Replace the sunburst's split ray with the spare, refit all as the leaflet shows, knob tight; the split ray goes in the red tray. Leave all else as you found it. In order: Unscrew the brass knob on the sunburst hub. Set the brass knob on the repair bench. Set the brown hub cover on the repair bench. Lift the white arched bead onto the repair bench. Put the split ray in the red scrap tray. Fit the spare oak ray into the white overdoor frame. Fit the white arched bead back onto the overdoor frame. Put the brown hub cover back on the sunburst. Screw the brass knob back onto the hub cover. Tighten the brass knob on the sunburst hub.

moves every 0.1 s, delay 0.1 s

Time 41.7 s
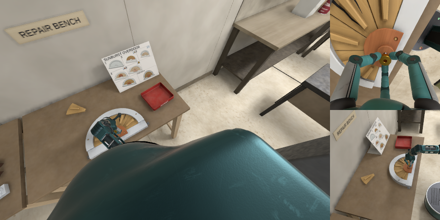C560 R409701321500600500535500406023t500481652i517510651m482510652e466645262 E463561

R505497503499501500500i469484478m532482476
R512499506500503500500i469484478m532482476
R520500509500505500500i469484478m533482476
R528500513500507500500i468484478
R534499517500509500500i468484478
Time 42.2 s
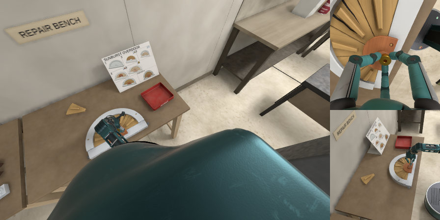C560 R417701325500600500528500404023t500481652i517510651m482510652e469646262 E463561

R540500519500511500500i469484478
R544500521500512500500i469484478
R548500523500512499500i469484478m532482476
R550500524500513499500i469484478m532482476
R551500525500513499500i469484478
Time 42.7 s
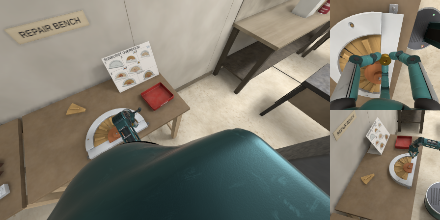C560 R438701335500600499509499400023t500481652i517510651m482510652e475647262 E463561

R551500525501513499500i468484478m533482476
R550503524501513500500i468484477
R548508523500513500500i468484477
R545513522500512499500i468484478
R541518520501510499500i468484478
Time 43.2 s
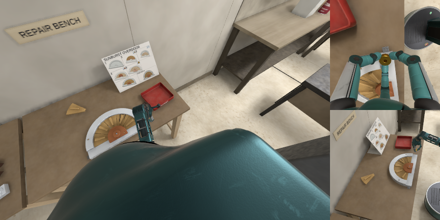C560 R467704349499600499482499402023t500481652i517510651m482510652e481646268 E463561

R534520517501509499500i468484478
R528519513501508499500i468484478
R520514510501505499500i468484478m532482476
R512510505500503500500i468484478m532482476
R505505503i468484478
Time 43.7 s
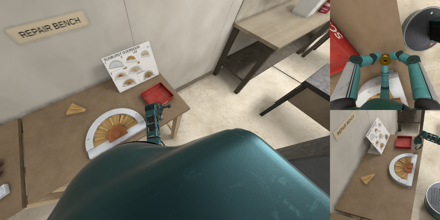C560 R481713355500600500471499404023t500481652i517510651m482510652e483644274 E463561

Ri468484478m533482476
Ri468484478m533482476
Ri468484478m533482476
R500500499i468484478m533482476
Ri468484478m533482476
Ri468484478m533482476
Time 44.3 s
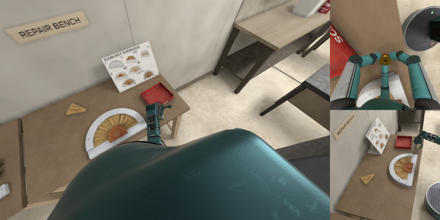C560 R481713355500600500470500405023t500481652i517510651m482510652e484644274 E463561

Ri468484478m533482476
Ri468484478m533482476
Rt500524487i468484478m533482476
Ri468485478m533482476
Ri468485478m533482476
R500501500i468485478m533482476
R500503500i468485478m533482476
R500505500i468485478m533482476
R500508500i468485478m533482476
R500509500i468485478m533482476
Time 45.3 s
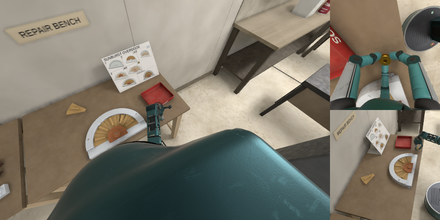C560 R482716355500600500470500404023t500481652i517510651m482510652e484644274 E463561

R500509500i468485478m533482476
R500507501i468485478m533482476
R500505500t500519491i475488485m526486484
Rt500507497i491496496m510495496
Rt500499500i501500500m499500500
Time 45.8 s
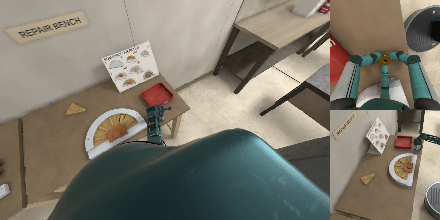C560 R482719355500600500470500405024t500481652i518510652m482510652e483644275 E463561

Rt500499500
R500501500t500499500i501501500m499501500
Rt500498500i501501500m499501500
Rt500494500i505503500m496503500
Rt500490500i507504500m492505500
Rt500489500m491505500
Rt500491500m492504500
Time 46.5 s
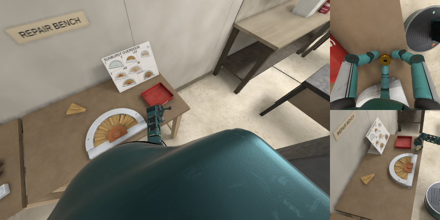C560 R482719355500600500470500405042t500470652i525514652m474515652e483644275 E463561

Rt500494500i502501501m495503500
Rt500498500i499499500m499500500
Rt500512497i487493495m514492495
Rt500525491i473484486m530483486
Rt500534483i464479473m539477473
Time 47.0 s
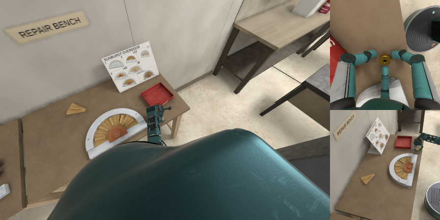C560 R482719355500600500470500405025t500476649i515509648m482510648e483644275 E463561

Rt500493504i513507505m490506505
Rt500491504i516509506m487507506
Rt500490504i518511507m485509506
Rt500494501i508505502m493504502
R500499500t500496500i505503500m495503500
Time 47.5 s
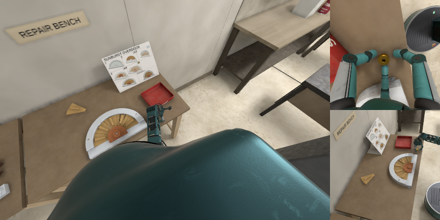C560 R482719356500600500470500405049t500467653i528516653m471517653e483644276 E463561

R500496499t500493500i509505500m491505500
R498490499t500494500i507504500m493504500
R493483496500501500500i503502500m497502500
R486478493m500500499
R477475488500502499500
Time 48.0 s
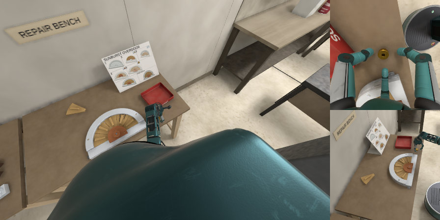C560 R479712354500600500469500405064t500460653i535520653m465520653e483645272 E463561

R468474485500502499500
R460477481500503500500
R455481479499503500500
R451488476499503500500
R448494475499504500500
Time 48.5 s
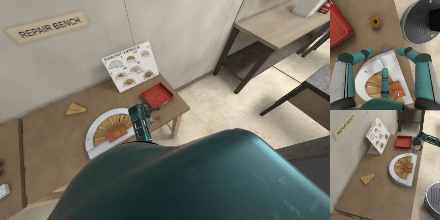C560 R457701343501600501465501406064t500460653i535520653m465520652e477646266 E463561

R446498474499504501500
R445499474499504501500
R446500474499504500500
R448500475500503500500
R452501477500503500500
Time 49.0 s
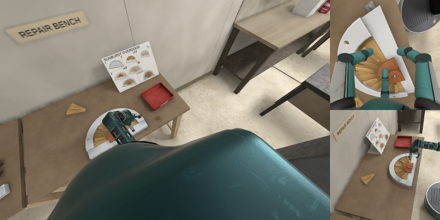C560 R428700330501600501458501409064t500460653i535520653m465520652e466644266 E463561

R456500479499503501500
R463499483499502501500
R471500486499502500500
R481500490
R488500494
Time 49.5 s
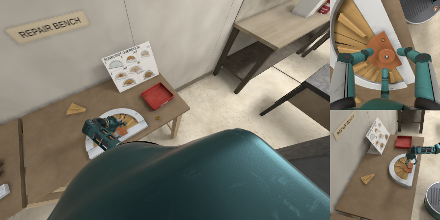C560 R410701321501600500454500411064t500460653i535520653m465520652e455640267 E463561

R495500498500500501500
hold
hold
hold
hold
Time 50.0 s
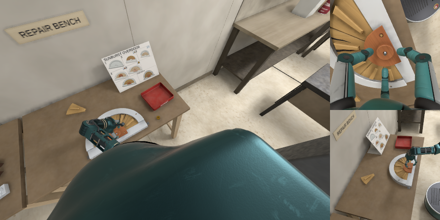C560 R409701320500600500454500411064t500460653i535520653m465520652e455640267 E463561

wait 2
R500501500
R500503500
R500506500
R500509500
R500511500
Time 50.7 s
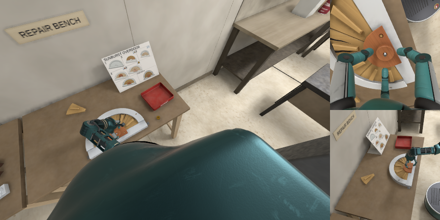C560 R409703320500600500454500411064t500460653i535520653m465520652e455640267 E463561

R500512500
R500512500
R500511500t500504499i497498499m502499500
R500508500t500506499i495497499m504498500
R500505500i495497500
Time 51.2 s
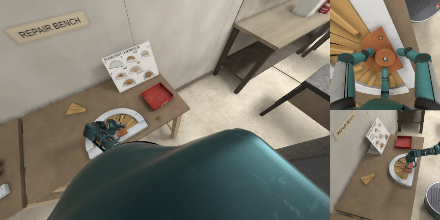C560 R409709320500600500454500411058t500464652i533519652m467519652e454640268 E463561

R500503500t500504500i496498500m504498500
Rt500504500i496498500m504498500
Rt500504500i496498500m504498500
Rt500499500i496498500m504498500
Rt500501500i499499500m501499500
Rt500507498i491495497m508495497
